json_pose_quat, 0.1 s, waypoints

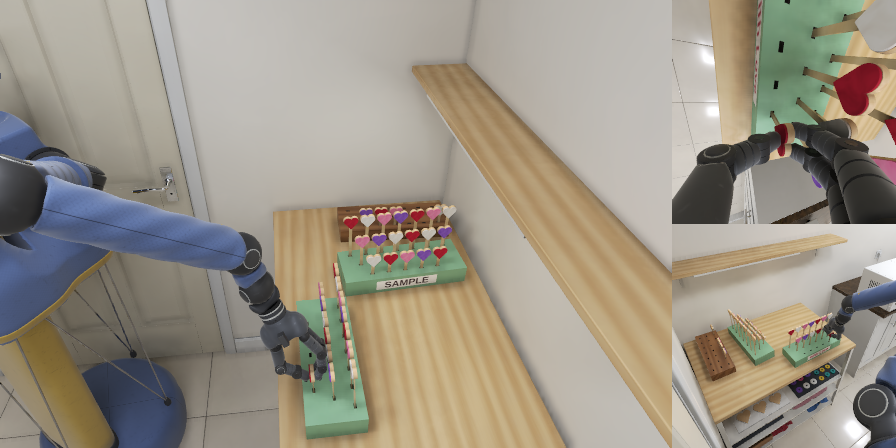R 53 -945 138, 2 -46 -89, 61 -70 38, 8, tips 0 -15 175, 15 16 178, -15 16 179. Base. Camera -531 -1324 1119, 70 37 -61, 47 -88 0
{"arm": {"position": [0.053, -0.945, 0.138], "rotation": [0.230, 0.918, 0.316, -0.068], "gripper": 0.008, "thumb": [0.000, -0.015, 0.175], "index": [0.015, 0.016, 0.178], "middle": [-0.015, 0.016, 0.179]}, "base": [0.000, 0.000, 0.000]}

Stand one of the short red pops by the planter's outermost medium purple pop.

{"arm": {"position": [0.054, -0.945, 0.132], "rotation": [0.247, 0.915, 0.315, -0.059], "gripper": 0.000, "thumb": [0.000, -0.008, 0.173], "index": [0.015, 0.009, 0.176], "middle": [-0.015, 0.007, 0.175]}}
